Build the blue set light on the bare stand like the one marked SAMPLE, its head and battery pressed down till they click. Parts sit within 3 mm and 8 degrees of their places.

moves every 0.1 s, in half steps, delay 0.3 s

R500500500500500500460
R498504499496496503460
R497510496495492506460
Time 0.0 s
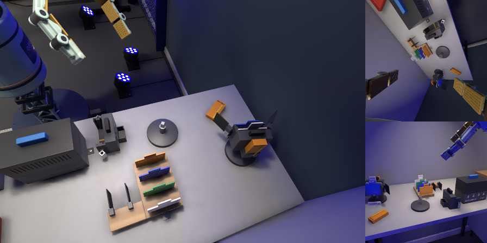C560 R459588348556568453534533588176e344439420

R497518494490486511460
R494522490484480514460
R491524491481476515460
R491524491480474517460
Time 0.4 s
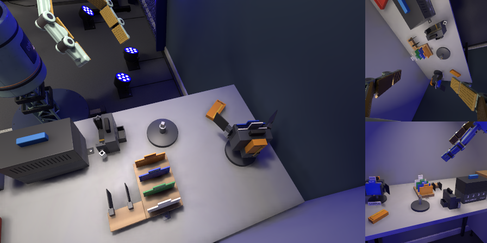C560 R459589348556568453530536588155e345439420

R493522492480472517460
R495522493480472517474
R495520493480474517500
R495520493480474517500
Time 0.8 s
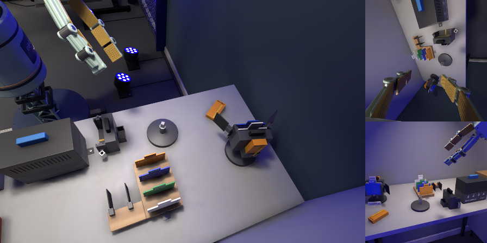C560 R457594346557568454511550586104e348440417

R495518493479472514500
R495518493479472514500
R495518493481472515500
R495518493481472515500
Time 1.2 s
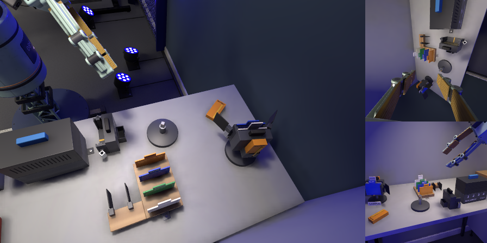C560 R456599344558568455483563575078e351442414

R495518493481470515500
R497518494482470513500
R495516493482472513500
R494516495480472512500
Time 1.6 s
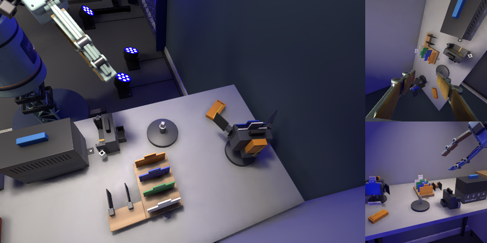C560 R455603343560568458461571559078e353443410

R496516495480470512500
R495518493480470512500
R495516493481470510500
R496516495483470511500
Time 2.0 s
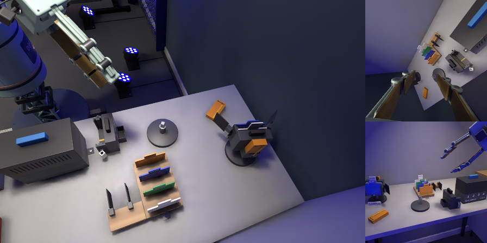C560 R454606341562568462442573537078e355444406

R497518494483470511500
R497516494481468510500
R495516493481468510500
R494516495482468509500
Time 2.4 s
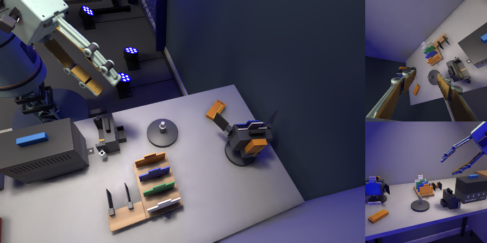C560 R453610340564569467430571511078e356446401

R494518495482470509500
R495518493482470509500
R497516494482468509500
R497516494483468507500
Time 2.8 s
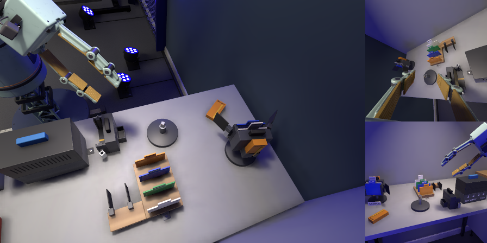C560 R452613339566569472426566487078e357448395

R494516495483468507500
R494516495481468506500
R497516494481468506500
R497518494484468505500
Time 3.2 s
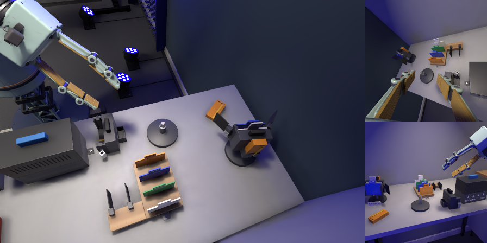C560 R451617337568570478428557460078e358450389

R495518493484466505500
R493518492482466504500
R494518495482466504500
R497518494483468502500
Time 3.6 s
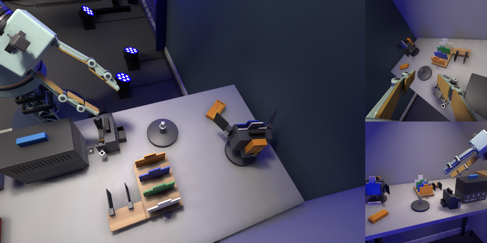C560 R450621336569570485439547436078e359453383

R497518494483468502500
R494518495483466502500
R493520492483466502500
R495522493483466502500
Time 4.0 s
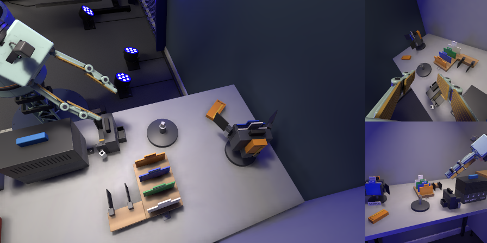C560 R449625335570571494457535417078e359456376

R495520493484468501500
R493520492484468501500
R493522492486466502500
R495522493484466501500
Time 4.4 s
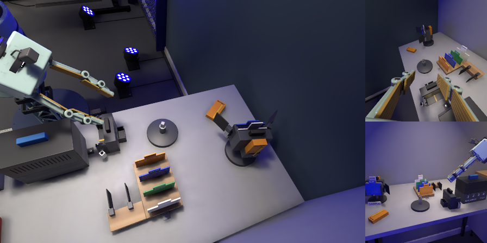C560 R447629333569572502480522405078e360460369

R491526491484466501500
R491526491486468502500
R493524492488472501500
R495520493491480500500
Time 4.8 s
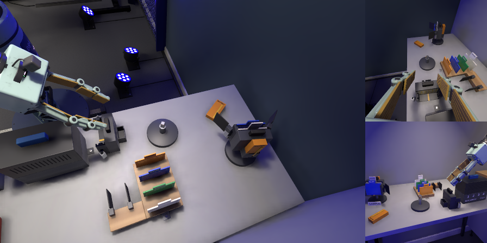C560 R446634331567573512509508401078e361464362

R496512495496488500500
R498504499497496501500
hold
hold
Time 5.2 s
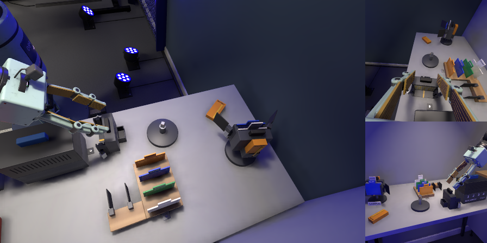C560 R444639330564575519527501404078e362468356

R501502498
R506516501
R514534503
R517542502
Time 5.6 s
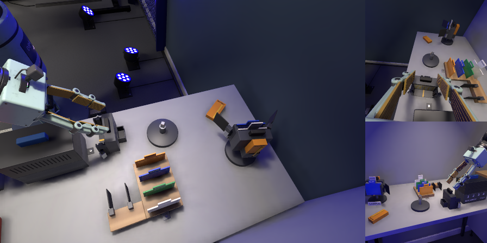C560 R444639329563575518528500404078e362469355

R514538503
R507522504
hold
hold
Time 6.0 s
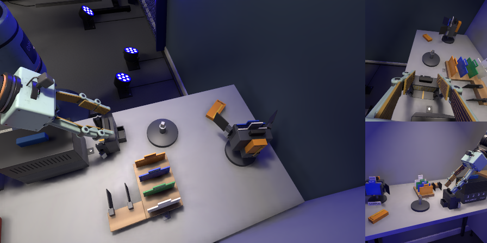C560 R447645330563575519528500404078e366473352

R500500500500500500460
R500502500500500500460
R500500500500500500460
R500500500500500500460
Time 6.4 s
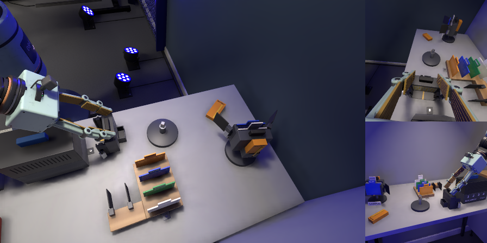C560 R448648330563575518528500404078e368475351

R501500498500500500460
R500500500500500500460
R500498500500500500490
R500484500498500499490
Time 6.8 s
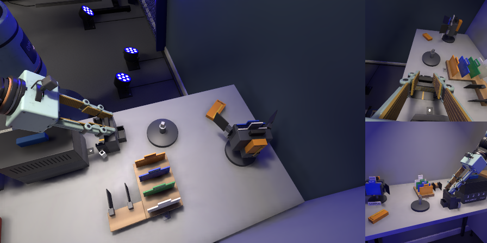C560 R448648330564575518528500404047e368475351

R500470500498500499490
R499462502
R500464500
R498478499
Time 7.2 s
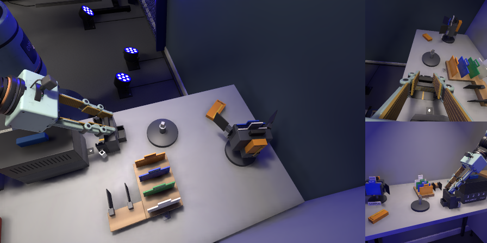C560 R448647330564575519528500404047e368475351

hold
hold
hold
R502476501500504500500
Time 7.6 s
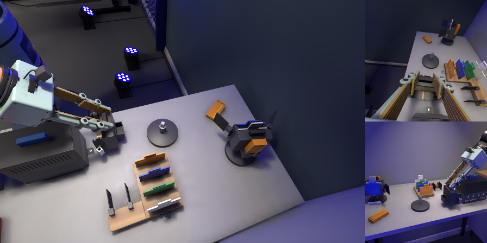C560 R447640330563575518528499404047e365470356

R506456501500508500500
R516448504500518500500
R526454502500530500500
R530464507500536500500
